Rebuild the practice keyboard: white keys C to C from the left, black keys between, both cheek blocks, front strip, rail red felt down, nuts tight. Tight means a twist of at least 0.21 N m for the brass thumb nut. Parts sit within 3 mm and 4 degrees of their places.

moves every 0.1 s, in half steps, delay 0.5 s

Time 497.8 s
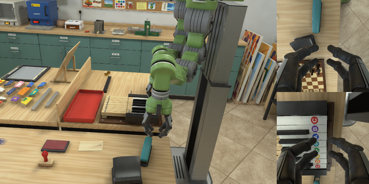C527 R527646531500600499600500498028t518478646i518521646m482521646r482479646e561598599 L520627422500600500599500488018t519517647i518483646m482483646r482517646e553588488

R415500607e485486512
R413500610e478486509
R413500610e468488506 Le500502500
R413502610e457492506
R413500610501502502500e450492508
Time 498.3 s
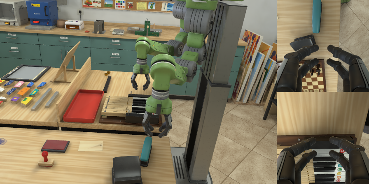C527 R507644555500600499600500498030t518477646i518523646m482523646r482477647e562596609 L520627422500600500599500488018t519517647i518483646m482483646r482517646e553588487

R412502611e440490512
R413512610
R413526610
R419548603
R430564593
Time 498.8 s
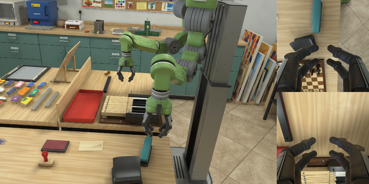C527 R482644587501600500600499498030t518477646i518523646m482523646r482477647e554593611 L520627422500600500599500488018t519517647i518483646m482483646r482517646e553589487

R449556569
R468536544
R486516520
R498506507
hold
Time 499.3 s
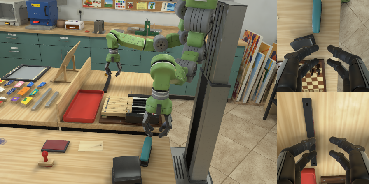C527 R460650615501600499600499498030t518477646i518523646m482523646r482477647e536591616 L520627422500600500599500488018t519517647i518483646m482483646r482517646e553589487

hold
hold
hold
hold
R501500502
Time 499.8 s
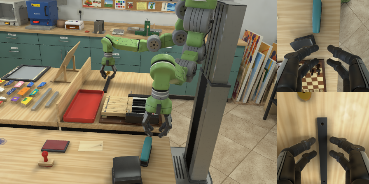C527 R452659625500600500600500498030t518477646i518523646m482523646r482477647e529593620 L520627422500600500599500488018t519517647i518483646m482483646r482517646e553589487

hold
hold
R502498493
R501500485
R501500470
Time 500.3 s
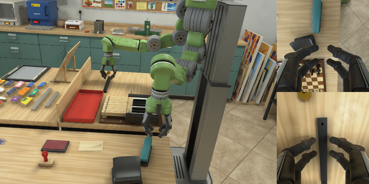C527 R452659625500600500600500498030t518477646i518523646m482523646r482477647e529593620 L520627422500600500599500488018t519517647i518483646m482483646r482517646e553589487

R503498456
R502498450
R501502452
R502508465
R503514480
R501520491
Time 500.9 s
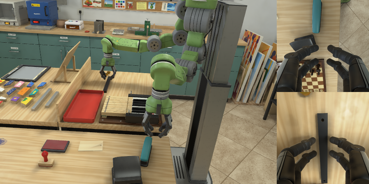C527 R451659621500600500600500498030t518477646i518523646m482523646r482477647e529593618 L520627422500600500599500488018t519517647i518483646m482483646r482517646e553589487

R502522499
R503516501
R503510501t500502500i500498500m500498500r500503500
Rt500504500i500496500m500495500r500505500
R501500502
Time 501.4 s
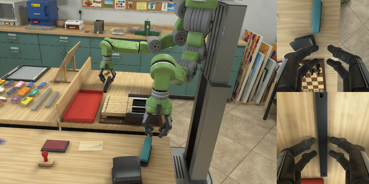C527 R451661611500600500600500498030t518477646i518523646m482523646r482477647e528594615 L520627422500600500599500488018t519517647i518483646m482483646r482517646e553589487

Rt500504500i500496500m500495500r500505500
Rt500504500i500496500m500498500r500505500
Rt500499500i500496500m500501500r500501500
Rt500509496i500486495m500485494r500514494
Rt500519492i500472487m500470486r500528486
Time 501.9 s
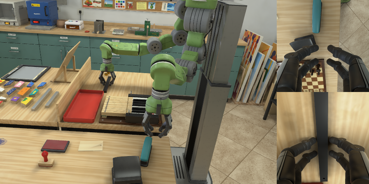C527 R451665610500600500600500497027t518479646i518522646m482521646r482479647e528595615 L520627422500600500599500488018t519517647i518483646m482483646r482517646e553589487

Rt500528486i500463478m500460477r500538477
Rm500462478
hold
Rt500525487
Rr500537479
hold
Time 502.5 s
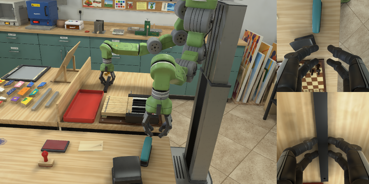C527 R451665610500600500600500497019t518482646i518517646m482518646r482483646e528595615 L520627422500600500599500488018t519517647i518483646m482483646r482517646e553589487

hold
hold
R503498501
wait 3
R504482499
R508462493
R518434469
R530416444
R545408415
R556414393
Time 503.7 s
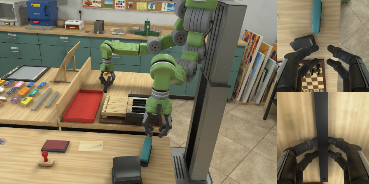C527 R451665610500600500600500498018t518483646i518517646m482517646r482484646e528595615 L520627422500600500599500488018t519517647i518483646m482483646r482517646e553589487

R560440381
R561466378
R563488380
R561494378499500496500
R563500380
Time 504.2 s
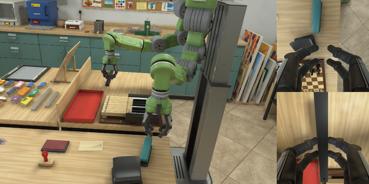C527 R459645596499600500600501497018t518483646i518517646m482517646r482484646e534592611 L520627422500600500599500488018t519517647i518483646m482483646r482517646e553589487

R563498378
R563500378
R561500378
R558506388
R552512401
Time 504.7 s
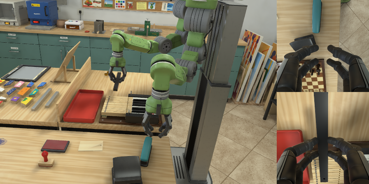C527 R474639563500600501600500497018t518483646i518517646m482517646r482484646e540590601 L520627422500600500599500488018t519517647i518483646m482483646r482517646e553589488

R539518427499500498500
R526520456
R514516482
hold
hold
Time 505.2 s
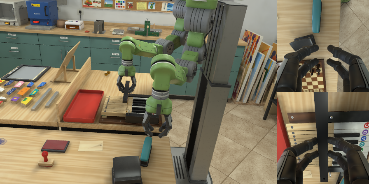C527 R489640532500600501600500497018t518483645i518517646m482517646r482484646e541590588 L520627422500600500599500488018t519517647i518483646m482483646r482517646e553589488

R501498502498500501500
hold
hold
R503500501
R503504501
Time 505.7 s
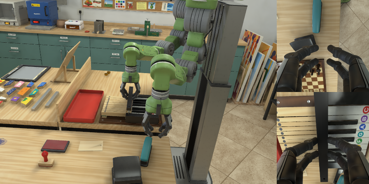C527 R493643523501600501600499497018t518483645i518517646m482517646r482484646e541591582 L520627422500600500599500488018t519517647i518483646m482483646r482517646e553589488

R503508501
R503508501
R503508501
R503508501
R501510502
R501508502
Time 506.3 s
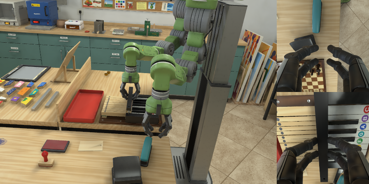C527 R493644523501600501600499497018t518483645i518517646m482517646r482484646e541592582 L520627422500600500599500488018t519517647i518483646m482483646r482517646e553589488

R501508502
R501508502
R501510502
R501510502
R501510502
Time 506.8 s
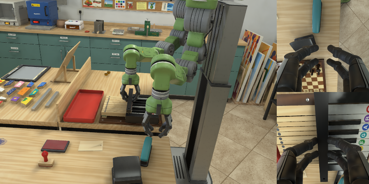C527 R493647523501600501600499497018t518484645i518517646m482517646r482484646e542593582 L520627422500600500599500488018t519517647i518483646m482483646r482517646e553589488

R501508502
R501506502
R501506502
Re503488501
hold
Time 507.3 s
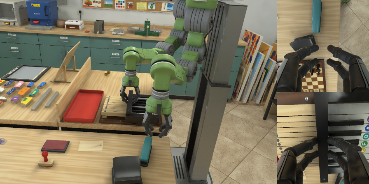C527 R493650523501600500600499497018t518484645i518517646m482517646r482484646e542594582 L520627422500600500599500488018t519517647i518483646m482483646r482517646e553589488

hold
Rt500519491i500471485m500471486r500528486
Rt500507498i500489497m500489497r500510497
Rt500499500i500500501m500500501r500499500
Rt500499500i500501500m500501500r500499500
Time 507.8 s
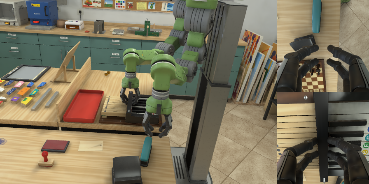C527 R493651523501600501600499497018t518484645i518517646m482517646r482484646e542594582 L520627422500600500599500488018t519517647i518483646m482483646r482517646e553589488

Rt500498499i500501499m500501499r500499499
Rt500498500i500501499m500501499r500498500
Rt500497500i500502500m500502500r500497500
Rt500499500i500502500m500502500r500498500
R503498503
R503492503
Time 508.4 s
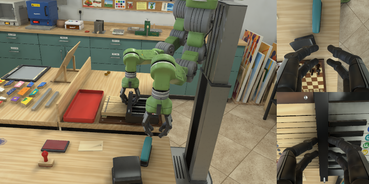C527 R493651523501600500600499497022t518482646i518519647m482519647r482482646e542594582 L520627422500600500599500488018t519517647i518483646m482483646r482517646e553589488

R501486504
R497474516t500499500i500501500r500498500
R490464536t500496501i500504500m500503500r500495500
R476456567500498500500t500495501m500504500
R465456594500496500500r500496501
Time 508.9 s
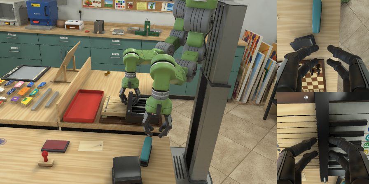C527 R493651523501600500600499497026t518479646i518521646m482522646r482479646e542594582 L520627422500600500599500488018t519517647i518483646m482483646r482517646e553589488

R457470617500496500500
R452488627502496499500
R452500632502494499500
R449500631
R449500631503496501500
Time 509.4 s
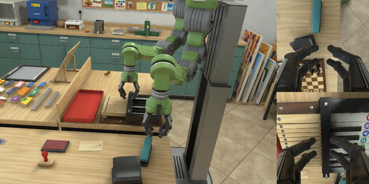C527 R490644531501600500600499498032t518476646i518524646m482524646r482476646e542592587 L520627422500600500599500488018t519517647i518483646m482483646r482517646e553589488

R451500630503494501500
R450500634503494501500
R450502634503496501500
R452500632501496502500
R450500632500494500500
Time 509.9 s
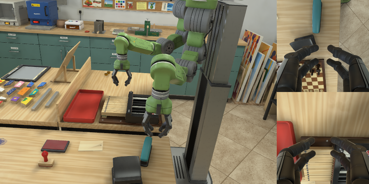C527 R478640563501600499600499502035t518475646i518526646m482526646r482474647e543592601 L520627422500600500599500488018t519517647i518483646m482483646r482517646e553589488

R450502632503494501500
R449508631503496501500
R450526632501496502500
R452546632501494502500
R454566622
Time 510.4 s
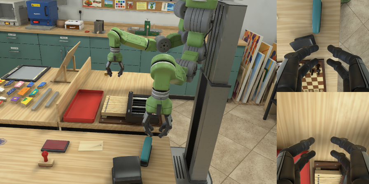C527 R466640594500600499600500506035t518475646i518526646m482526646r482474647e539590611 L520627422500600500599500488018t519517647i518483646m482483646r482517646e553589487

R459572607501496504500
R471560582
R483538551
R492518524
hold
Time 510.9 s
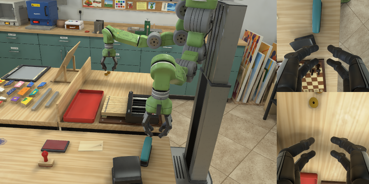C527 R451646632501600499599499511035t518475646i518526646m482526646r482474647e527588623 L520627422500600500599500488018t519517647i518483646m482483646r482517646e553589487

hold
hold
Re494486500
hold
R503504501
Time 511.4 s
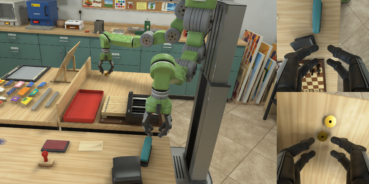C527 R444659650500600499599500513035t518475646i518526646m482526646r482474647e519589631 L520626422500600500599500488018t519517647i518483646m482483646r482517646e553589487

R504512500502498499500
R504520499
R502524499
R501520502
R503514501
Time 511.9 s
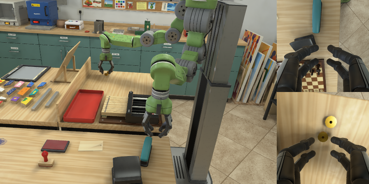C527 R444659650500600500599500513035t518475646i518526646m482526646r482474647e519588631 L520627422500600500599500488018t519517647i518483646m482483646r482517646e553589487

R503506501t500505500i500496500m500495500r500506499
hold
R503500501r500505500
Rt500505500i500496500m500495500r500504500
Rm500496500r500504500
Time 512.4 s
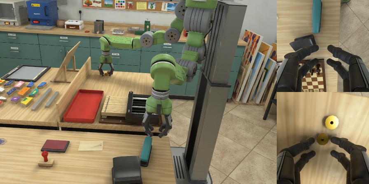C527 R444664650500600500599500514035t518475646i518526646m482526646r482474647e518590631 L520627422500600500599500488018t519517647i518483646m482483646r482517646e553589487

Rt500502500i500496500m500496500r500505500
Rt500499500i500501500m500495500r500505500
Rr500504500
Rm500495500r500505500
Rm500495500r500505500
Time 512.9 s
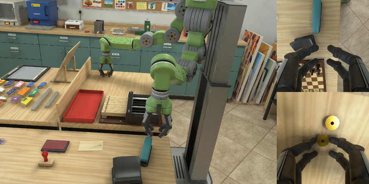C527 R444665650500600500599500514026t518480646i518522646m482521646r482479647e518590631 L520627422500600500599500488018t519517647i518483646m482483646r482517646e553589487

Rm500495500
Rm500495500r500505500
Rm500495500r500505500
Rm500495500r500505500
Rm500495500r500505500
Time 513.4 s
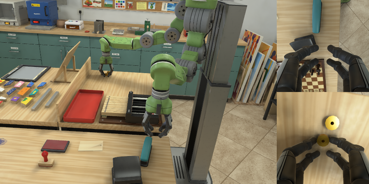C527 R444665650500600500599500514027t518480647i518522646m482515646r482486646e518590630 L520627422500600500599500488018t519517647i518483646m482483646r482517646e553589487

Rt500507498i500492498m500493497r500507497
Rt500503500i500498501m500497500r500503500
Rt500501500i500500501m500498499r500502499
Rt500506498i500491497m500489495r500511495
Rt500512495i500482493m500481490r500519490
